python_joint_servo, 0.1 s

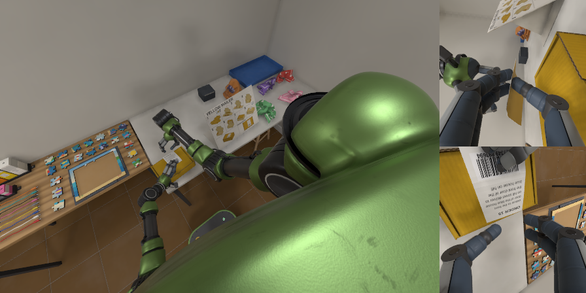R joints -13 27 73 -10 -102 -77, 620 -51 178, 2 50 -86, 3 86 50, 32, tips 0 -25 146, 12 24 147, -12 24 146. L joints -13 -5 84 46 -48 -66, 526 -40 149, 55 -84 0, 0 0 -100, 0, tips 0 5 143, 12 -7 146, -12 -7 146. Torso joints 739. Base. Camera 88 -40 948, 40 -30 -86, -59 -80 0
right.servo_j([-0.219, 0.473, 1.276, -0.171, -1.786, -1.352])
right.gripper.move(0.032)
right.move_thumb(0.000, -0.025, 0.146)
right.move_index(0.012, 0.024, 0.147)
right.move_middle(-0.012, 0.024, 0.146)
left.servo_j([-0.225, -0.095, 1.468, 0.799, -0.841, -1.154])
left.gripper.move(0.000)
left.move_thumb(0.000, 0.005, 0.143)
left.move_index(0.012, -0.007, 0.146)
left.move_middle(-0.012, -0.007, 0.146)
torso.move(0.739)
base.move(0.000, 0.000, 0.000)

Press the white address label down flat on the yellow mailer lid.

right.servo_j([-0.223, 0.474, 1.267, -0.171, -1.778, -1.346])
right.move_thumb(0.000, -0.025, 0.145)
left.servo_j([-0.220, -0.087, 1.455, 0.816, -0.852, -1.154])
left.move_thumb(0.000, -0.005, 0.138)
left.move_index(0.012, 0.004, 0.141)
left.move_middle(-0.012, 0.003, 0.141)
